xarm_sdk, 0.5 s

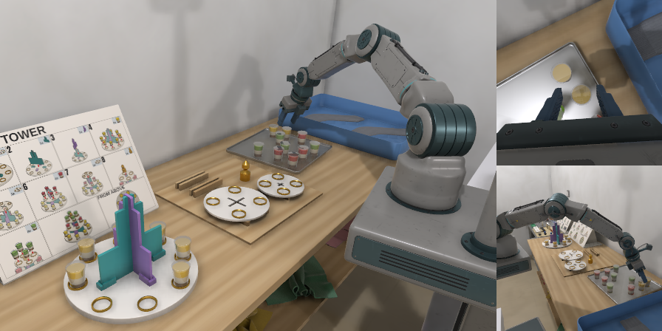R 621 -522 79, 39 -23 -89, -50 -86 1, 54. Camera 30 962 630, 41 -81 -43, -88 -47 6
arm.set_servo_cartesian([620.7, -522.1, 79.5, 179.5, -26.7, -29.9])
arm.set_gripper_position(418)

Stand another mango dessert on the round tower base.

arm.set_servo_cartesian([621.6, -524.5, 45.8, 178.7, -26.8, -29.1])
